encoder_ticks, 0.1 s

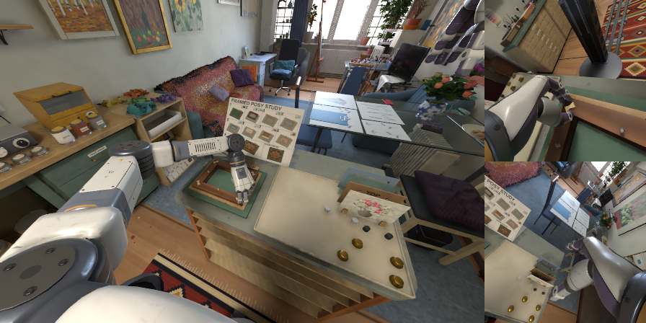R joints 126 30 -81 74 -93 97 -137, 591 -161 543, 0 0 -100, 100 0 0, 96, tips 15 -12 123, 21 106 124, 4 106 125, -13 107 122, -28 104 102. L joints 72 46 -85 83 115 -87 -101, 488 215 53, 0 0 -100, 70 71 0, 21, tips 14 -28 124, 24 -64 125, 6 -64 125, -10 -42 60, -22 -40 54. Torso joints 720. Base. Head 25 41. Camera 126 35 600, 68 32 -66, 42 -91 0
3477,2394,1121,2891,987,3154,495,96,15,-12,123,21,106,124,4,106,125,-13,107,122,-28,104,102,2864,2567,1084,2988,3357,1060,894,21,14,-28,124,24,-64,125,6,-64,125,-10,-42,60,-22,-40,54,720,0,0,2048,2330,2517

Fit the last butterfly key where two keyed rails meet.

3477,2393,1121,2891,987,3154,495,96,15,-12,123,21,106,124,4,106,125,-13,107,122,-28,104,102,2864,2567,1084,2987,3357,1060,893,21,15,-28,124,24,-64,125,6,-65,126,-10,-41,64,-21,-39,58,720,0,0,2048,2330,2517
